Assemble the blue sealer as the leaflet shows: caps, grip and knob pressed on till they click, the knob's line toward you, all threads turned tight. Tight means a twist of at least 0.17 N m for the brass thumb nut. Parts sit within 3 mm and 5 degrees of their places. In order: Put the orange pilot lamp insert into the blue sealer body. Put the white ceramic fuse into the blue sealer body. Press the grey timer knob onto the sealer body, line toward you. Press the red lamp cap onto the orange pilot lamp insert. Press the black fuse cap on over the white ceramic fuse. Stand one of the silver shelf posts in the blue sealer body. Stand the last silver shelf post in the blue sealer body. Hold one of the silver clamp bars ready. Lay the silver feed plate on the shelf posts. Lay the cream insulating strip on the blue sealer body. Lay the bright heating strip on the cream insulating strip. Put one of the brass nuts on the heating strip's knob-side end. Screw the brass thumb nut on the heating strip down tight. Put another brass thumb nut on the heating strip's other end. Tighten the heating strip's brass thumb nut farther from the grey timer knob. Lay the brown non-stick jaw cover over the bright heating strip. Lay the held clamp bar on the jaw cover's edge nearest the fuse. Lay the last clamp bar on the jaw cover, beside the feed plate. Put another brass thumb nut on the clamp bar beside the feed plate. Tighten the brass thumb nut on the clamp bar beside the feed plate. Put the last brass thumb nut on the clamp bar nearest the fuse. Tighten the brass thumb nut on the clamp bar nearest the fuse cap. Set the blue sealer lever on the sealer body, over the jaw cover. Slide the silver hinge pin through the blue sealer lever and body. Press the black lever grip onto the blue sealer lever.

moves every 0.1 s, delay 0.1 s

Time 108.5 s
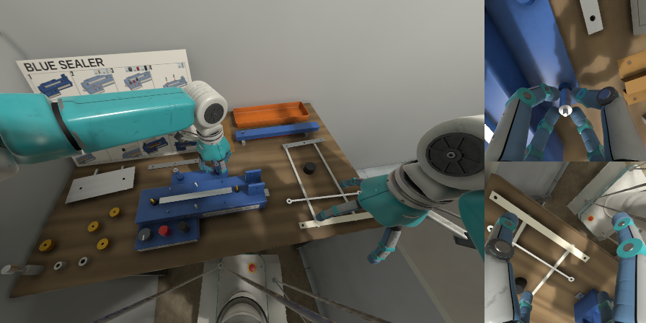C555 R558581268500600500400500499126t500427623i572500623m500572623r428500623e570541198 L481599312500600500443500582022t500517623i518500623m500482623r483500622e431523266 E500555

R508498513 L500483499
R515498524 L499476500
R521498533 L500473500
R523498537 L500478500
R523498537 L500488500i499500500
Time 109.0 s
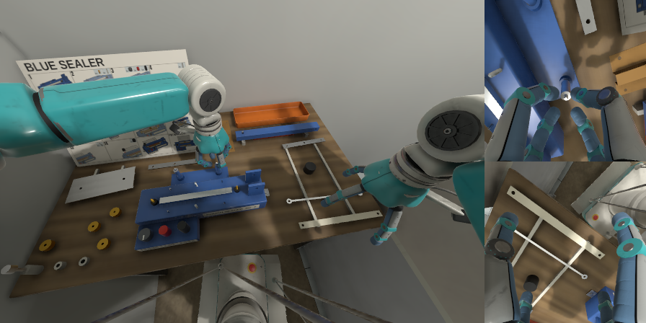C555 R565581280500600500400500499126t500427623i572500623m500572623r428500623e575542212 L481589312500600500443500582022t500518623i519500623m500482623r481500623e427521267 E500555

R520498531
R515498524
R510498515e502499514 L500499499
hold
hold
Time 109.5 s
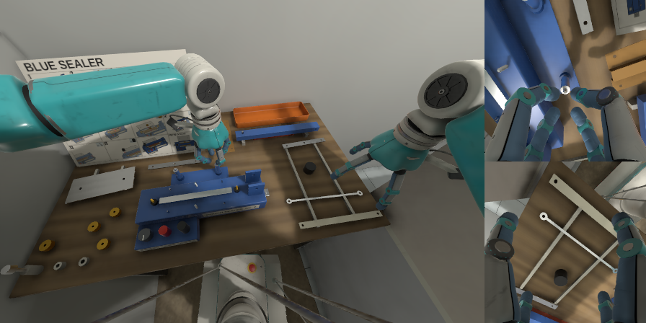C555 R573581292500600499400500499126t500427623i572500623m500572623r428500623e578542222 L481588312500600500443500582022t500518623i518500623m500482623r481500623e426521267 E500555

hold
hold
R500499500
hold
B500500505
B501500514
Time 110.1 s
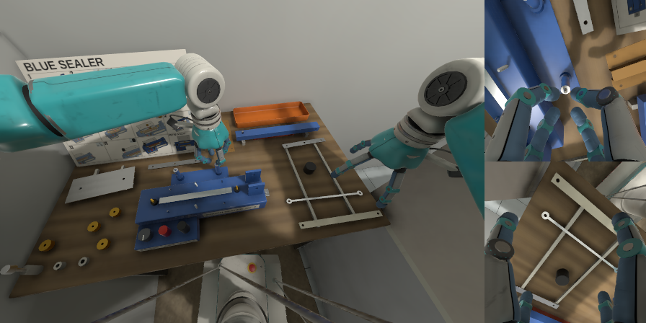C555 R573581293500600500400500499126t500427623i572500623m500572623r428500623e578542222 L481588312500600500443500582022t500518623i518500623m500482623r481500623e426521267 E500555

B501500526
L499499499 B501501537
R499499499 B501502546
B502503554
R499499501 L499499500500499500500 B502504561
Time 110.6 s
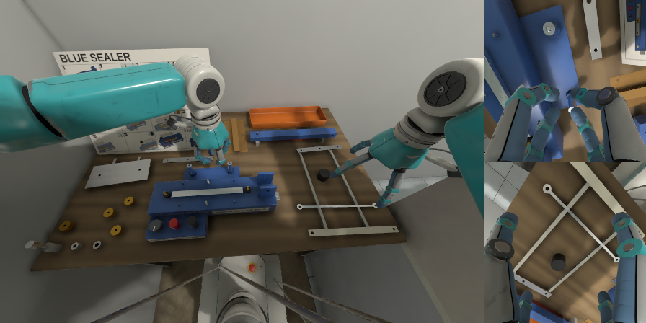C555 R573581293500600500400500499126t500427623i572500623m500572623r428500623e578542221 L481588312500600500443500582022t500518623i518500623m500482623r481500623e427521269 E500555

B502506567
B503508571
B503510574
B503512575
R500499500 B503514576
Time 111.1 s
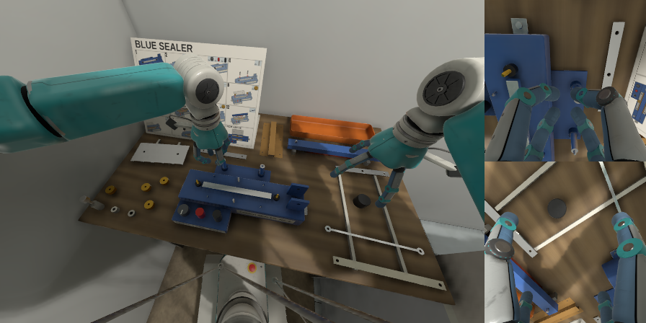C555 R573581293500600500400500499126t500427623i572500623m500572623r428500623e578542220 L481588312500600500442500582022t500518623i518500623m500482623r481500623e428521269 E500555

B503517575
B504519572
B504521573
B506523568
R500499499 B506525562
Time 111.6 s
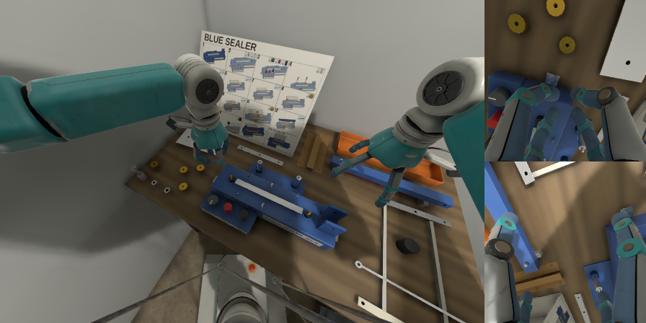C555 R573581293500600500400500499126t500427623i572500623m500572623r428500623e578542223 L481588312500600500442500582022t500518623i518500623m500482623r481500623e426521267 E500555

B506527551
B506529540
B505530533
B504532519
B503532514
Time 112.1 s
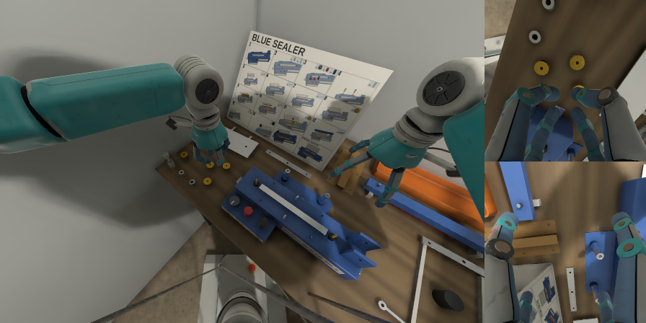C555 R573581293500600499400500499126t500427623i572500623m500572623r428500623e578542222 L481588312500600499442500582022t500518623i518500623m500482623r481500623e426521267 E500555

B502533508
hold
R500499498
L501499500
hold
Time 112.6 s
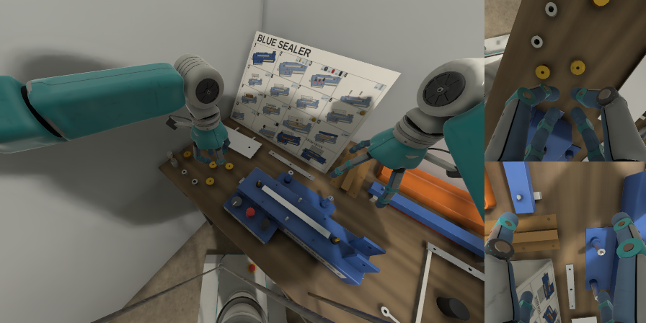C555 R573581293500600500400500499126t500427623i572500623m500572623r428500623e578542223 L481588312500600500442500582022t500518623i518500623m500482623r481500623e426521267 E500555

hold
hold
R493489503t500506500i494500500m500494500r506500500 B500500500
R484480509500499500500t500512500i488500500m500488500r512500500
R472480515500498500500t500511500i489500500m500489500r511500500
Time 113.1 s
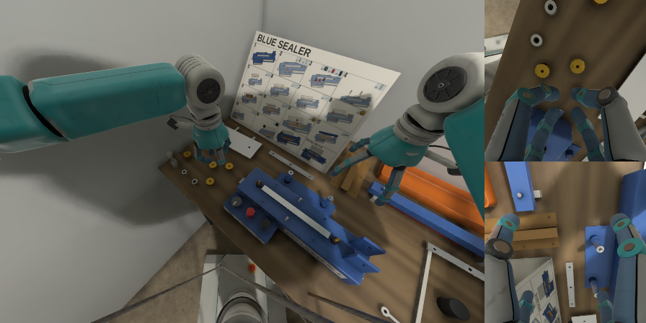C555 R571578294500600500400500499124t500431624i569500624m500569624r431500624e578542223 L481588312500600500442500582022t500518623i518500623m500482623r481500623e426521267 E500555

R467486520500498500500t500509499i490500499m500490499r510500499
R461497523500497500500t500506500i490500500m500490500r510500500
R460508524500497500500t500505500i489500500m500489500r511500500
R461523523t500505500i488500500m500488500r512500500
R465534521501498501500t500506500i489500500m500489500r511500500
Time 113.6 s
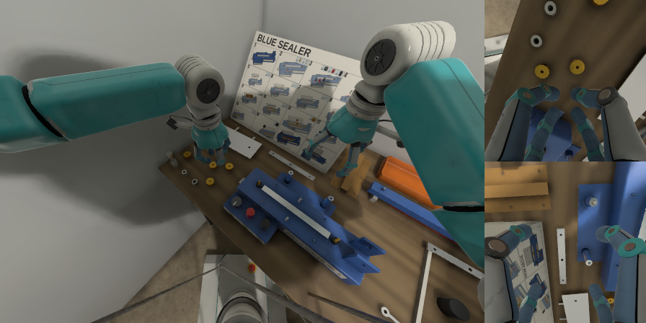C555 R550579306500600499400500494091t500445623i550500623m500550623r450500623e567538238 L481588312500600500442500582022t500518623i518500623m500482623r481500623e426521267 E500555

R473541515501498500500t500508500i489500500m500489500r511500500e484495512
R481542511501498500500t500508500i488500500m500488500r512500500e487495510
R489536506t500509500i488500500m500488500r512500500
R495527503t500508500i488500500m500488500r512500500
R498514501t500512500i494500500m500494500r506500500
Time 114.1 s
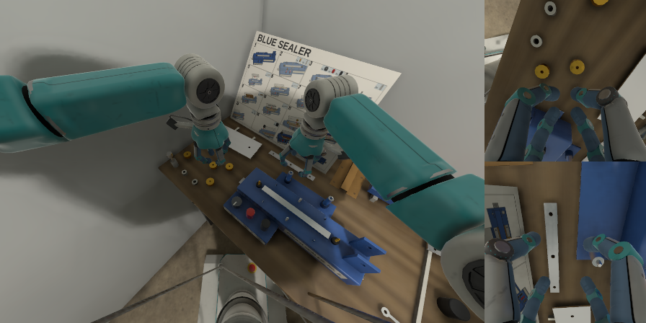C555 R540599312500600500400500491061t500458623i533500624m500533624r467500624e562536244 L481588312500600500442500582022t500518623i518500623m500482623r481500623e426521267 E500555

Rt500512500i496500500m500496500r504500500
Rt500504499i497500499m500497499r503500499
Rt500507498i486500496m500486496r514500496
Rt500504500i499500500m500499500r501500500
Rt500506499i493500498m500493498r507500498
